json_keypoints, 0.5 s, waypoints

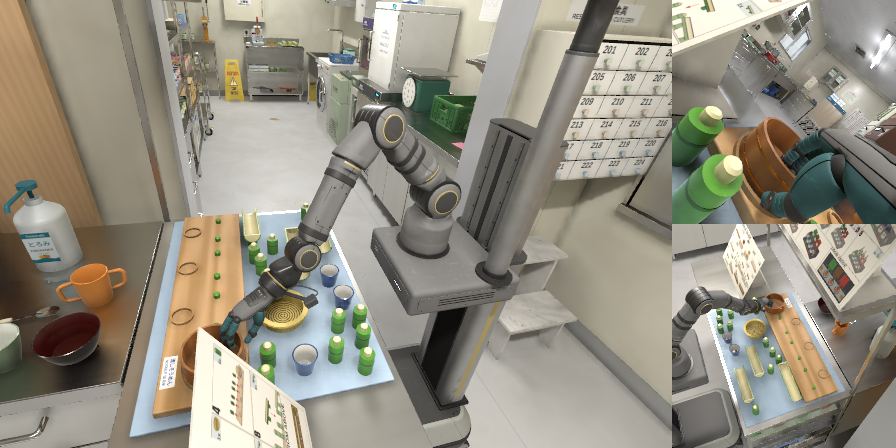R 568 212 58, 28 14 -95, 88 36 31, 21, tips 13 22 104, 17 56 105, 3 56 106. Base. Camera 534 706 651, -25 -81 -54, -97 25 6
{"arm": {"points": [534.5, 195.4, 172.3, 549.5, 204.4, 51.8, 585.7, 219.3, 64.5], "thumb": [13.0, 22.5, 104.2], "index": [17.5, 56.5, 105.2], "middle": [3.0, 56.1, 105.5]}, "base": [0.0, 0.0, 0.000]}

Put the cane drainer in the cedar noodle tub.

{"arm": {"points": [524.1, 185.7, 215.5, 534.3, 192.5, 93.7, 577.4, 210.8, 108.2], "thumb": [13.0, 18.5, 104.2], "index": [17.5, 60.5, 105.2], "middle": [3.0, 60.1, 105.5]}, "base": [0.2, 0.2, 0.000]}
